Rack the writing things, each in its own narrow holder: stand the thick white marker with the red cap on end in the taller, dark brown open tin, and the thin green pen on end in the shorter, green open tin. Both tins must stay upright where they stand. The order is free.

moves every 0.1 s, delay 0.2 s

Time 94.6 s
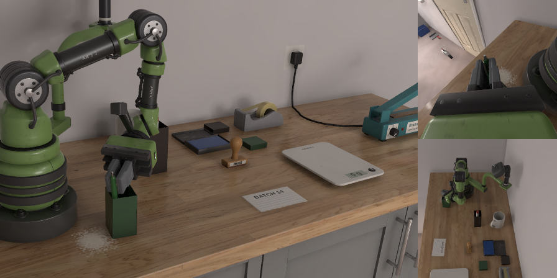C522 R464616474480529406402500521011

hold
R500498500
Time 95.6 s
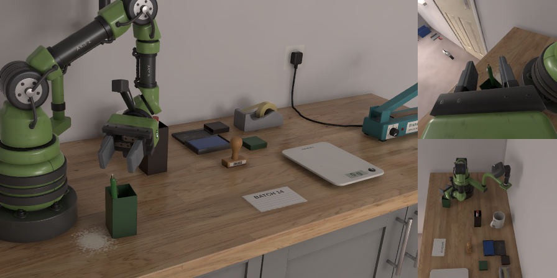C522 R465601476480529407402500521044

R503467510
R502478507
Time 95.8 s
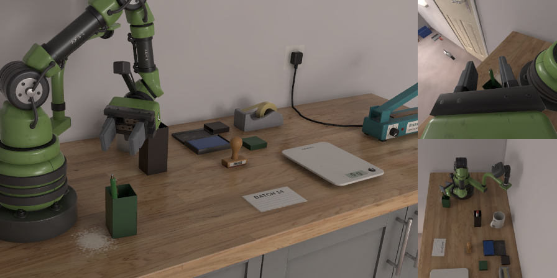C522 R465594479480529407402500521044

hold
R500495502500500500500
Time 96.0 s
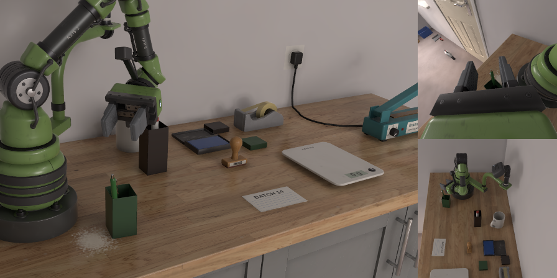C522 R465589480480529407402500521044

hold
R500499500
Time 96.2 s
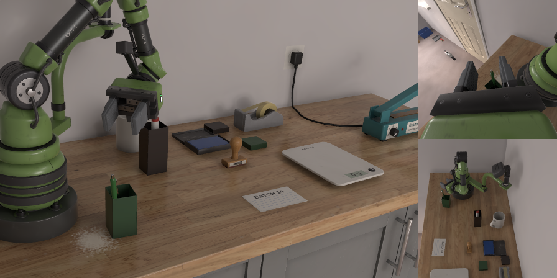C522 R465588480480529406402500521044

hold
hold
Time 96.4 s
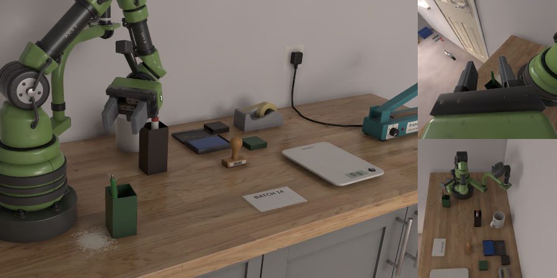C522 R465588481480529407402500521044

hold
hold
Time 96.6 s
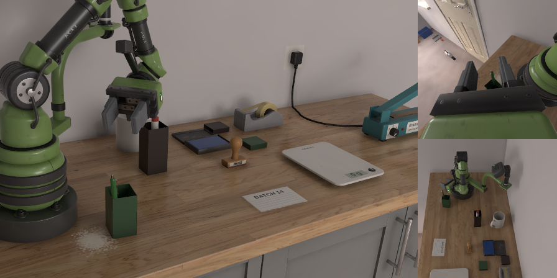C522 R465588480480529407402500521044

hold
hold
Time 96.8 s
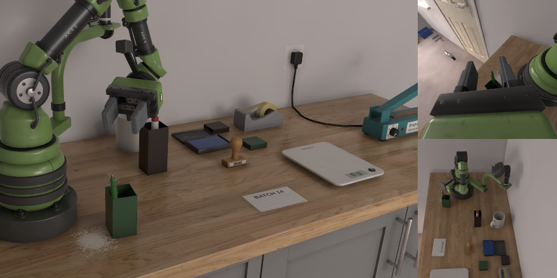C522 R465588480480529407402500521044

hold
hold
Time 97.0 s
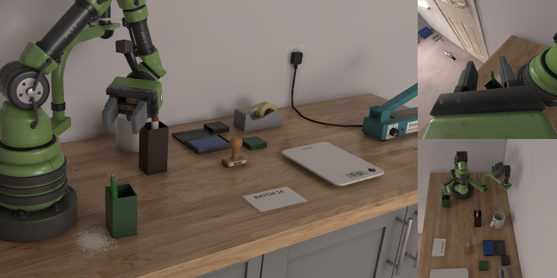C522 R465588480480529407402500521044

done
